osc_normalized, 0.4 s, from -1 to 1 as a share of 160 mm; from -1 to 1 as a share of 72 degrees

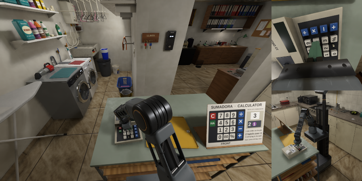R 451 169 66, 1 -25 -97, -100 -6 1, 0. Base. Camera 28 159 702, 82 -7 -57, -9 -100 0

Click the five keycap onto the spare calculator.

[0.000, 0.001, -0.052, 0.000, 0.000, 0.000, 1.00, 0.000, 0.000, 0.000]
